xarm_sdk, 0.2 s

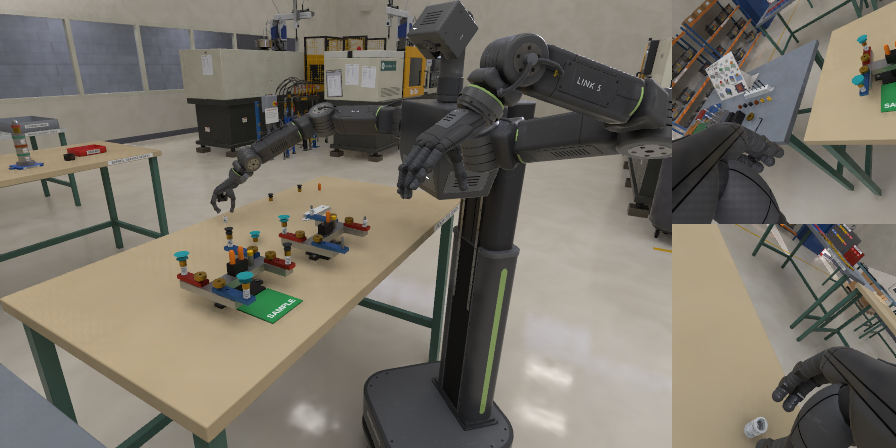R 658 -413 48, 0 0 -100, 98 -19 0, 32, tips 12 16 105, 20 61 106, 5 61 106, -9 34 56, -18 33 50. L 317 471 350, 0 0 -100, -100 0 0, 81, tips 13 10 103, 18 -89 104, 3 -89 105, -11 -90 102, -24 -88 86. Base. Camera 603 1023 521, -22 -91 -36, -97 24 0
right.set_servo_cartesian([657.8, -413.2, 47.7, 180.0, -0.1, 79.3])
right.set_gripper_position(337)
right.move_thumb(12.4, 16.4, 105.0)
right.move_index(19.7, 61.1, 105.6)
right.move_middle(5.4, 60.8, 105.5)
right.move_ring(-8.6, 33.7, 55.5)
right.move_little(-18.2, 33.2, 50.2)
left.set_servo_cartesian([317.1, 471.2, 350.0, 179.9, -0.1, -90.0])
left.set_gripper_position(850)
left.move_thumb(12.6, 10.3, 103.3)
left.move_index(17.8, -89.0, 104.3)
left.move_middle(3.4, -89.5, 105.3)
left.move_ring(-10.6, -90.1, 102.1)
left.move_little(-23.7, -87.8, 85.8)
base.move(0.0, 0.0, 0.0)

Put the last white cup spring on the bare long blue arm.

right.set_servo_cartesian([659.0, -411.9, 26.1, 179.9, -0.1, 79.3])
right.set_gripper_position(223)
right.move_thumb(12.5, 22.4, 105.0)
right.move_index(19.8, 55.1, 105.6)
right.move_middle(5.4, 54.9, 105.5)
right.move_ring(-8.6, 33.6, 55.5)
right.move_little(-18.0, 33.3, 50.3)
left.set_servo_cartesian([317.4, 470.9, 349.9, 179.9, -0.1, -90.0])
base.move(0.1, 0.1, 0.0)
